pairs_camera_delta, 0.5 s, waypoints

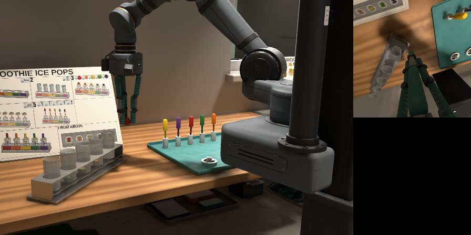R -152 2 1325, -1 98 22, 60 -17 79, 23. Base. Camera 445, 2 -97 -23

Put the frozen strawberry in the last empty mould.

position x=-58 y=+16 z=-13 rotation rx=+0.3 ry=-0.2 rz=+0.5 grip=-2 | base forward=+0 left=+0 turn_left=+0.0
